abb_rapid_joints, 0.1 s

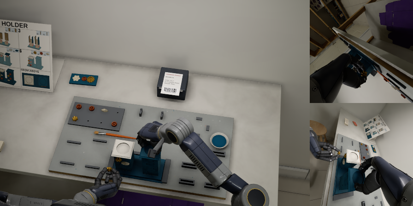R joints 35 88 -70 90 91 -73 -6, 509 -50 186, 0 0 -100, 50 87 0, 42, tips 15 18 124, 24 76 126, 6 75 125, -10 40 66, -21 39 59. L joints 60 70 -129 130 -27 -51 -12, 442 94 79, 98 12 -13, -6 93 37, 14, tips 15 -32 124, 24 -62 126, 6 -61 125, -10 -40 59, -21 -38 54. Torso joints 487. Base. Camera -311 -239 1621, 57 12 -81, 18 -98 -2
T_ROB_R: MoveAbsJ [34.8,87.5,-69.5,90.0,90.8,-73.3,-5.6], vmax, fine, tool0;
T_ROB_R: g_MoveTo 42.2;
T_ROB_R: Set_thumb [15.2,18.3,124.3];
T_ROB_R: Set_index [24.0,75.8,125.7];
T_ROB_R: Set_middle [6.2,75.3,125.3];
T_ROB_R: Set_ring [-9.7,40.2,66.0];
T_ROB_R: Set_little [-21.2,39.0,59.3];
T_ROB_L: MoveAbsJ [59.8,69.6,-128.6,130.4,-27.2,-51.3,-11.8], vmax, fine, tool0;
T_ROB_L: g_MoveTo 14.5;
T_ROB_L: Set_thumb [15.2,-31.9,124.0];
T_ROB_L: Set_index [23.7,-61.9,125.8];
T_ROB_L: Set_middle [6.2,-60.9,125.1];
T_ROB_L: Set_ring [-9.6,-40.2,58.7];
T_ROB_L: Set_little [-21.5,-37.8,54.3];
Set_torso [486.7];
Set_base [0.0,0.0,0.0];

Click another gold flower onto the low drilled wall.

T_ROB_R: MoveAbsJ [35.3,86.5,-70.3,90.4,90.2,-72.9,-5.8], vmax, fine, tool0;
T_ROB_R: g_MoveTo 45.1;
T_ROB_R: Set_thumb [15.7,14.7,125.2];
T_ROB_R: Set_index [23.9,75.5,125.7];
T_ROB_R: Set_middle [6.5,75.0,125.7];
T_ROB_R: Set_little [-21.0,39.1,59.3];
T_ROB_L: MoveAbsJ [54.9,71.4,-128.2,128.6,-27.0,-50.3,-15.4], vmax, fine, tool0;
T_ROB_L: g_MoveTo 0.0;
T_ROB_L: Set_thumb [16.0,-41.4,121.7];
T_ROB_L: Set_index [23.2,-57.7,124.8];
T_ROB_L: Set_middle [6.0,-56.2,123.5];
T_ROB_L: Set_ring [-9.7,-40.3,58.5];
T_ROB_L: Set_little [-21.2,-37.9,54.4];
